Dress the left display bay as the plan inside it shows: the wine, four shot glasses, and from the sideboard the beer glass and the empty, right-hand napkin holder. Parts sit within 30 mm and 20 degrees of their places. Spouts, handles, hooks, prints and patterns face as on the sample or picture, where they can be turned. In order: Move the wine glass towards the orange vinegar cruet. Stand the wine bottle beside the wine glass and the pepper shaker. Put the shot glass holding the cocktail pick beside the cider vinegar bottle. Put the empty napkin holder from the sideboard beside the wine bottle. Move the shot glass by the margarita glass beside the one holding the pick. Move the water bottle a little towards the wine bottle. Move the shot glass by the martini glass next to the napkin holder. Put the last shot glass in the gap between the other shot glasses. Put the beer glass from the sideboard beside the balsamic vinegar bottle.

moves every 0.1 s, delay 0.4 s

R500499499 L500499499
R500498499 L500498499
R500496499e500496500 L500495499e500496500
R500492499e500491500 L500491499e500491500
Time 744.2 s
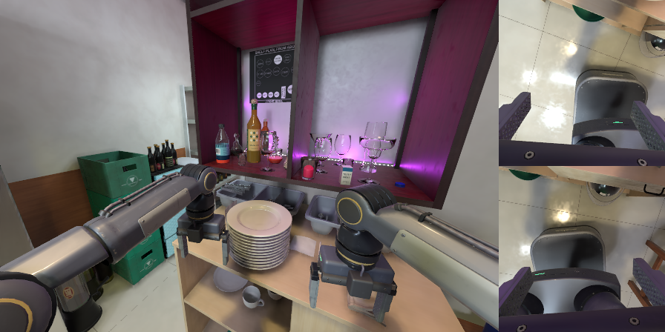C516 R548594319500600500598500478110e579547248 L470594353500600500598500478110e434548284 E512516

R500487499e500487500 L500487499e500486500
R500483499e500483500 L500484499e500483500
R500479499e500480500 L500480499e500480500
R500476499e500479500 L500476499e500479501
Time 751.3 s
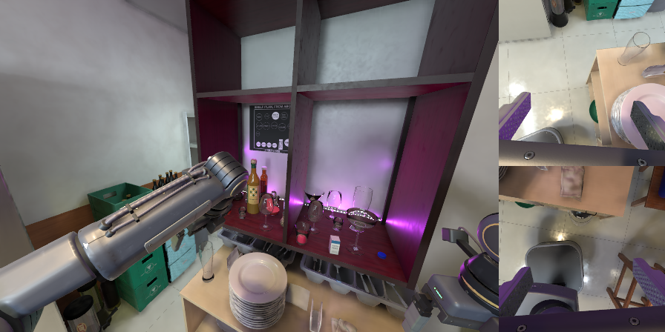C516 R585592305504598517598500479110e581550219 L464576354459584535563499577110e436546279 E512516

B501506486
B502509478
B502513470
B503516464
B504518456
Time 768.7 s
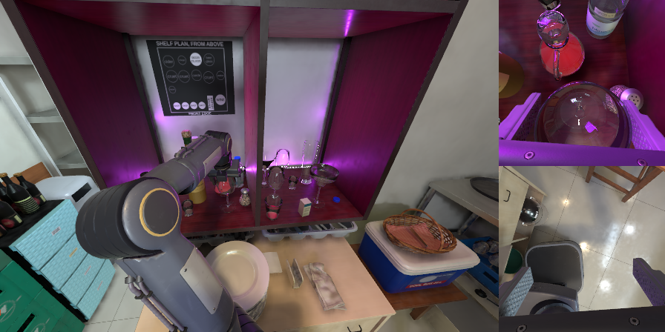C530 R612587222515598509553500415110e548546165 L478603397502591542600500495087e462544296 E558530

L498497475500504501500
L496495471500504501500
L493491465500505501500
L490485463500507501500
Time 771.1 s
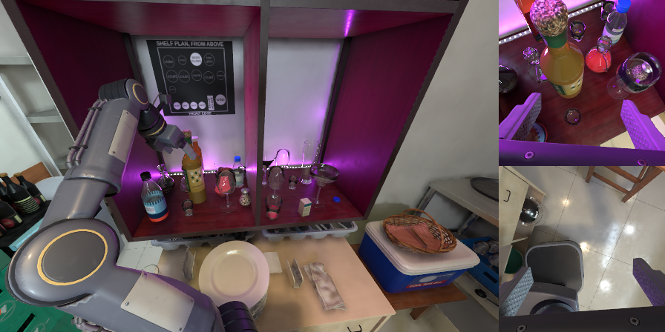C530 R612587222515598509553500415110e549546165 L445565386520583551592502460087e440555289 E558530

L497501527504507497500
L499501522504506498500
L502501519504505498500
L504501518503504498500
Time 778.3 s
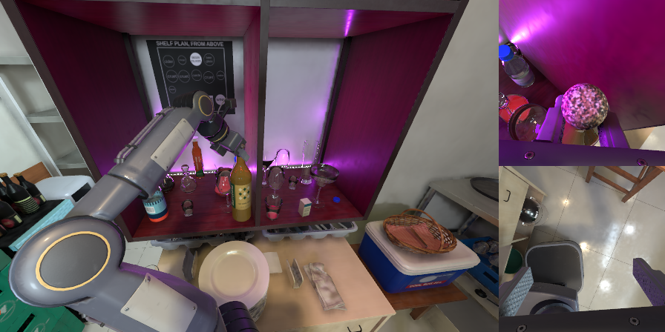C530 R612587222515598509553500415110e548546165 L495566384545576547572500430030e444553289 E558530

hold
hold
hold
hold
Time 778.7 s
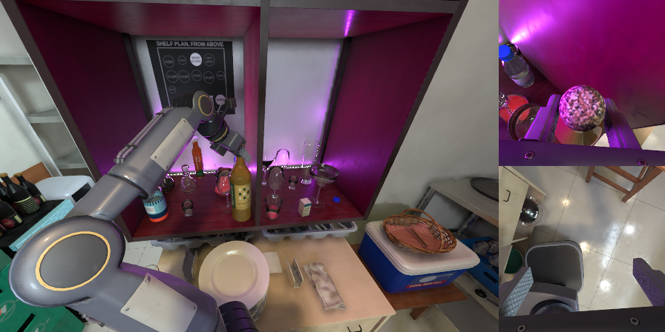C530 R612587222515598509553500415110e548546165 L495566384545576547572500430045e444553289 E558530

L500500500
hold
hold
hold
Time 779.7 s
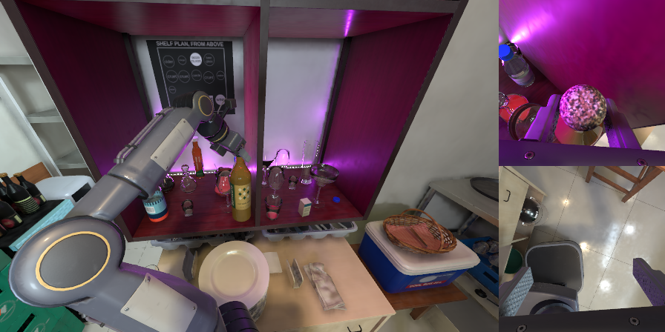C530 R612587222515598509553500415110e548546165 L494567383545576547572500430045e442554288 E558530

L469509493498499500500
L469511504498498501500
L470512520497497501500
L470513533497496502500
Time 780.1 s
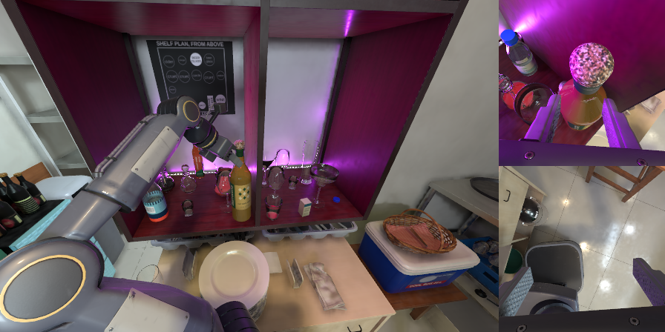C530 R612587223515598509553500415110e548546165 L484569376545576547572500431045e437558281 E558530

L471514540497497502500
L472515542497497502500e507497538
L475516542497497502500e507500540
L477517543498497503500e506503541
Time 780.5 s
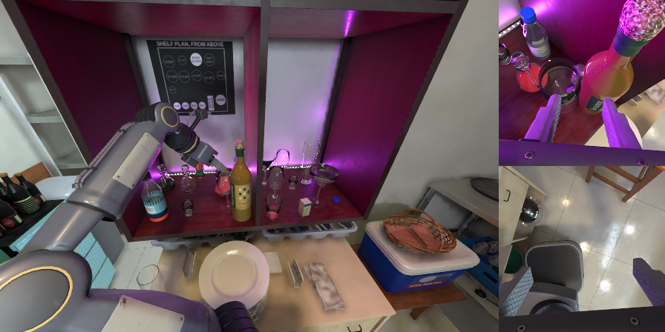C530 R612587223515598509553500415110e548546165 L472574382543578545574498433045e437558286 E558530

L482519544498497503500e504507542
L486521543499497502500e501513543
L490524544499497501500
L494527543499497501500
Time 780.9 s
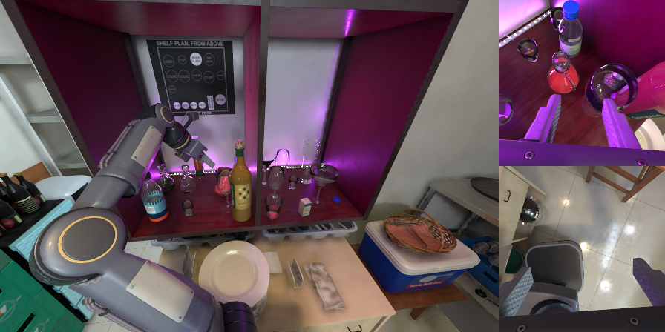C530 R612587222515598509553500415110e548546165 L459582402538582543577497436045e439558303 E558530

L500529540
L504529536501499501500
L506526528
L506520520
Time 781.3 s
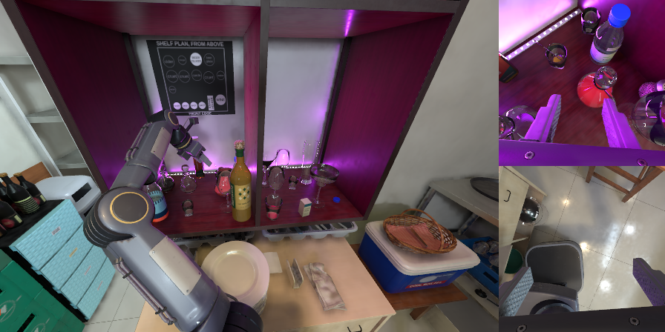C530 R612587222515598509553500415110e548546165 L455592420536584542579497439045e440566321 E558530

L504510510501500500500
hold
hold
hold
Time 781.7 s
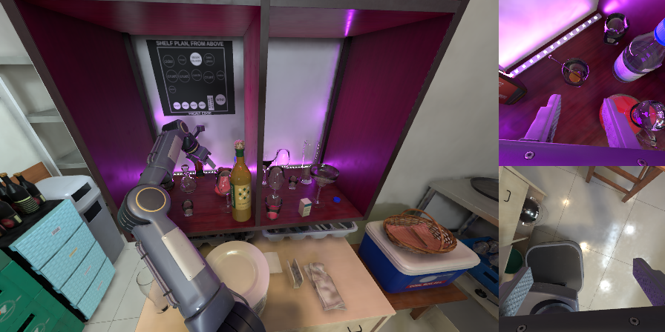C530 R612587222515598509553500415110e548546164 L456603432535584542580497440045e440574332 E558530

L500499499
hold
L501499499500500500518
hold
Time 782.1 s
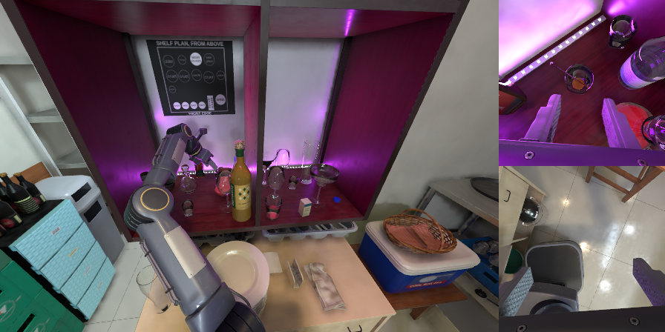C530 R612587222515598509553500415110e548546165 L457605434535583543580498440045e440575333 E558530

hold
hold
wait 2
L500503502501500500500
L501511507502500499500
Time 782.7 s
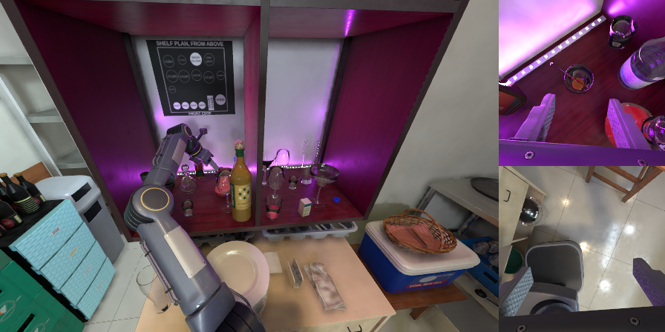C530 R612587222515598509553500415110e548546165 L457605434535584543580498440063e440575333 E558530

L504518512502500498500
L509523516503500497500
L512522516504500497500
L512519512503500497500
L510515509503500497500
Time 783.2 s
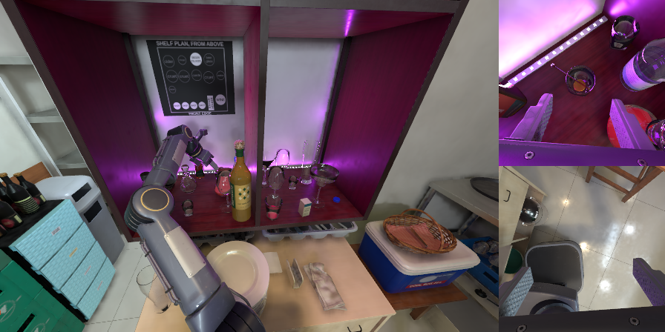C530 R612587222515598509553500415110e548546165 L457608436536582544580498440063e439578335 E558530

L508514507503500498500
L505512503503500500500
L502508498504501501500
L500503496503502501500
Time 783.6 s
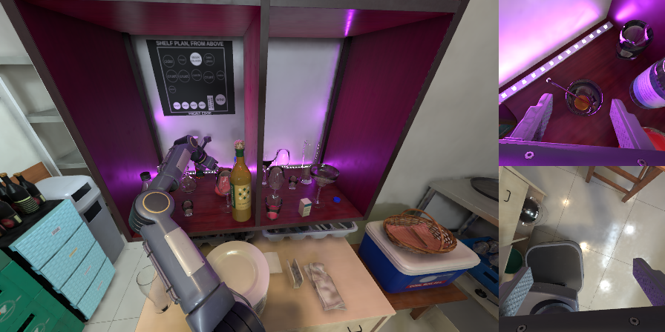C530 R612587222515598509553500415110e548546164 L463618443540578548579497439063e438583338 E558530

hold
hold
hold
L500499498501500500471
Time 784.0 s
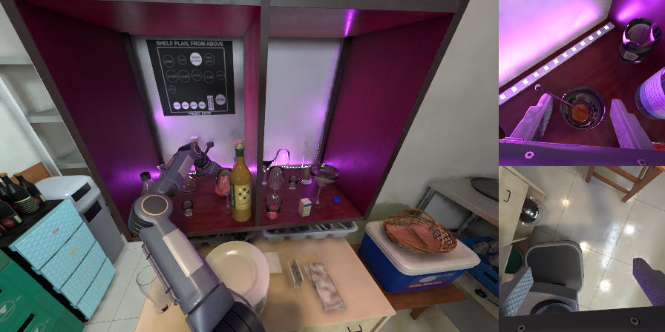C530 R612587222515598509553500415110e548546164 L464622444540576551579500438063e436585336 E558530

hold
hold
hold
hold
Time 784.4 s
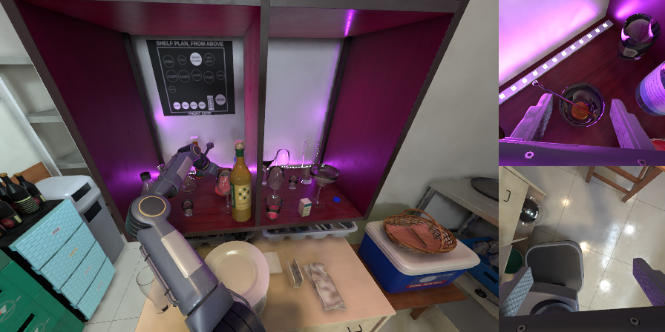C530 R612587222515598509553500415110e548546164 L464623444540576551578500438063e435585336 E558530

hold
hold
hold
hold
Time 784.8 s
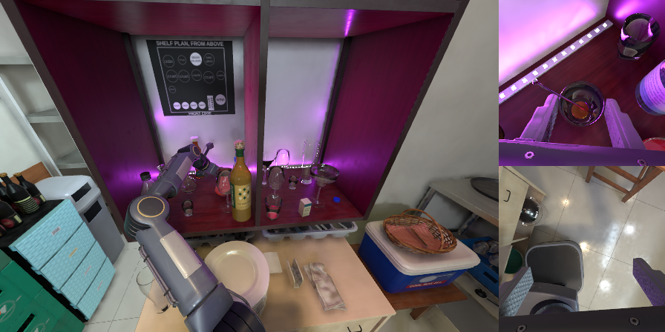C530 R612587222515598509553500415110e548546165 L464623444540576551578500438043e435585336 E558530

hold
L501491499499500500500
L500482499
L499476497
L496475494500501500500
L491474489500499500500
L488475484500497500500
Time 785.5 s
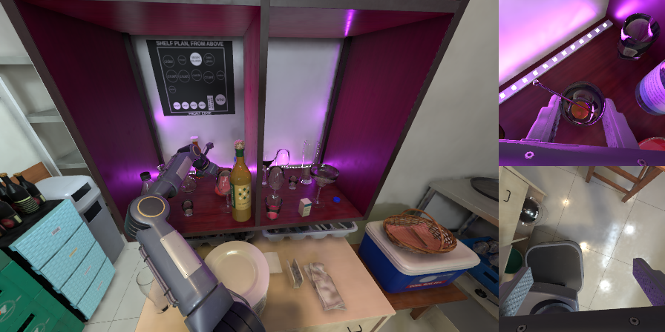C530 R612587222515598509553500415110e548546164 L463619444540576550578500438043e437584336 E558530

L483474475500494500500
L479474467500491500500
L478477462501489500500
L480481459500488500500
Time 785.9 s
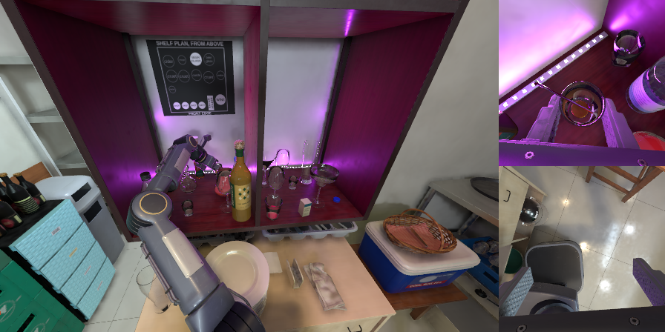C530 R612587222515598509553500415110e548546164 L460609440539576551579500439043e437579333 E558530

L484487458500489499500
L487491459500489499500
L488494458499489500500
L488496456499488500500
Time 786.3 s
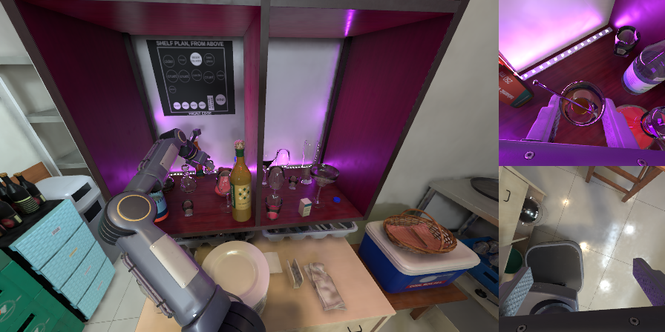C530 R612587222515598509553500415110e549546165 L451599425531576557588500452043e435567314 E558530

L487499452500486500500
L485501449500485500500
L484504448500485500500
L482508448500484500500
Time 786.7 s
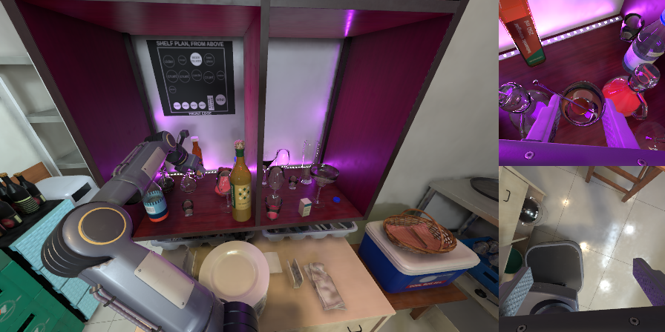C530 R612587222515598509553500415110e549546165 L446597410522576561594500466043e438558293 E558530

L479512450500484500500
L477514451499483500500
L474517456499483500500
L471520461500482500500
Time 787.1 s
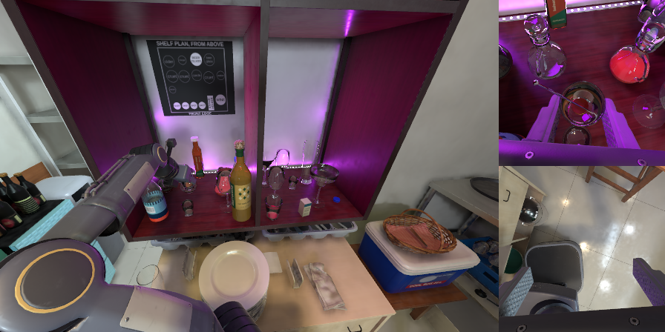C530 R612587223515598509553500415110e549546165 L440598388508576565599500488043e444554270 E558530

L467521474500482500500
L466521486500482500500
L468519497499485500500
L474515504499488500500
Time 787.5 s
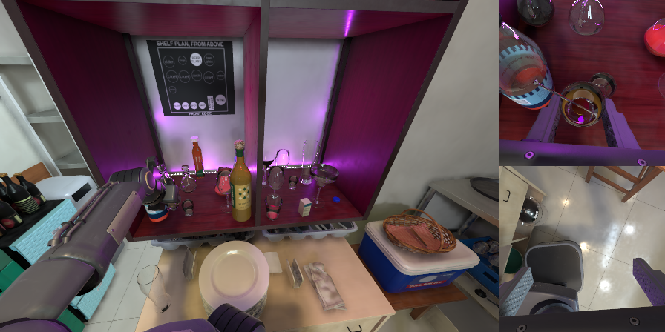C530 R612587223515598509553500415110e548546165 L427606367489576564599500517043e454554254 E558530

L482512507500492500500
L489511506500496500500
L494511504500498500500
L497511502
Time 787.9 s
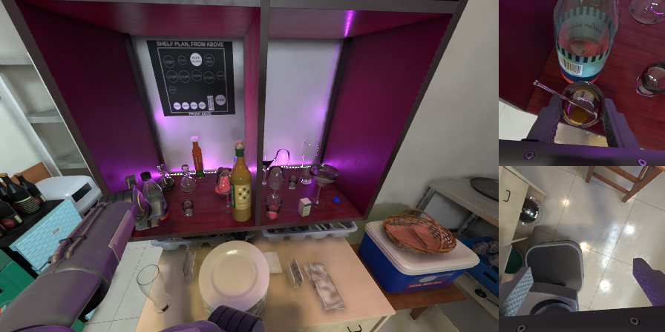C530 R612587223515598509553500415110e548546165 L414614364476577560592500538043e458550260 E558530

L499507501
hold
hold
hold
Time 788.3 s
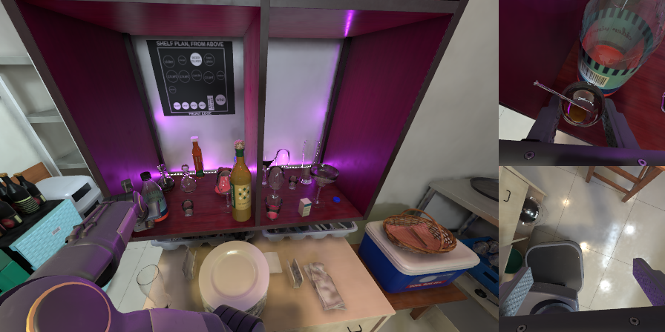C530 R612587222515598509553500415110e548546165 L411620366473577559591500542043e457548265 E558530

hold
hold
L501499500
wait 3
L500501500
L500503500
L501505500
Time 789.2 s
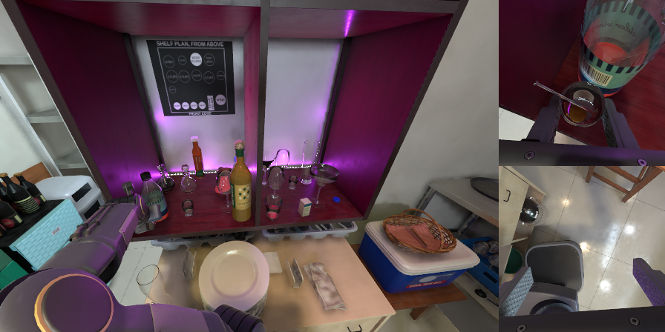C530 R612587223515598509553500415110e548546165 L411620366473577558591500542043e457548265 E558530

L501506500
L500505500
L500505500
L500499500
hold
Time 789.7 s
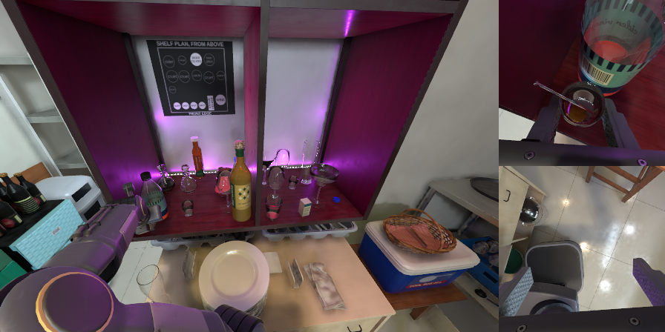C530 R612587223515598509553500415110e548546165 L411622366473577558591500542043e457548266 E558530

hold
hold
hold
hold
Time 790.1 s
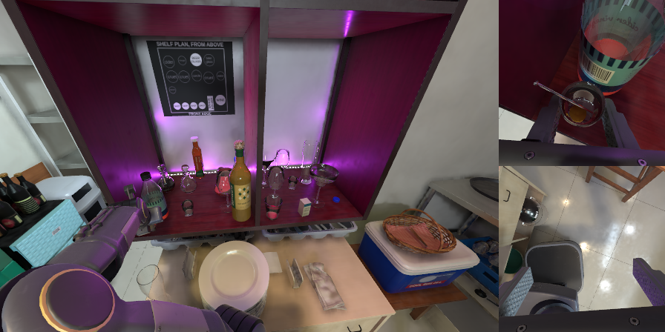C530 R612587223515598509553500415110e548546165 L411622366473577558591500542043e457548266 E558530

L500500500500500501521
hold
hold
hold
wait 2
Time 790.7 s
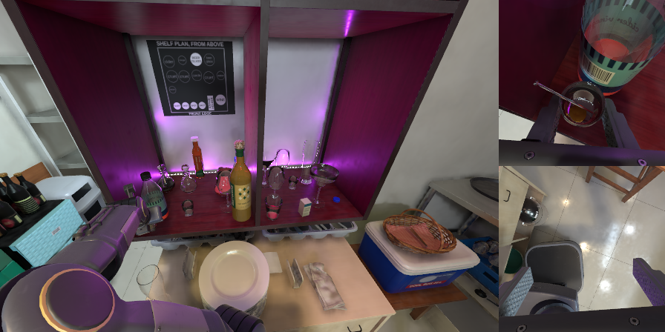C530 R612587223515598509553500415110e548546165 L411622367473576558591500542043e457548267 E558530

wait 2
L504500492499502501500
L508500485498504502500
L511501481496505503500
L513502481495507504500
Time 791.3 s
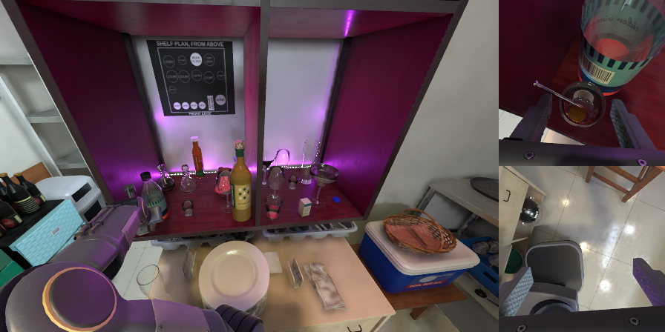C530 R612587223515598509553500415110e548546165 L411622367473576558591500542064e457548267 E558530

L515503481495508504500
L517504481494510505500
L520506482493511506500
L523508484492512506500
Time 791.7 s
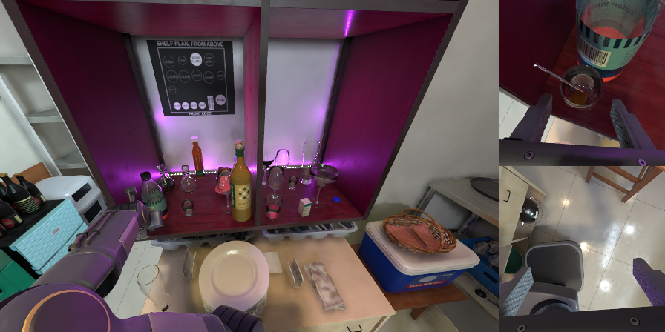C530 R612587223515598509553500415110e548546165 L415623359474578557594506535064e459549259 E558530

L526509486491514506500
L528510489490515506500
L529510492490515506500
L529511495491516506500
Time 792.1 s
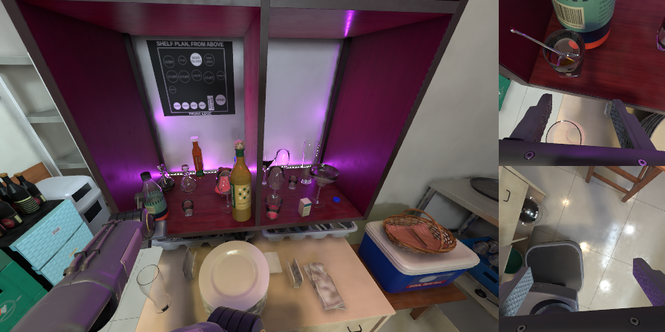C530 R612587223515598509553500415110e548546165 L423626352476581553597517518064e463551252 E558530

L530511497491517506500
L531511499491516505500
L532512500492516505500
L532512501493517505500
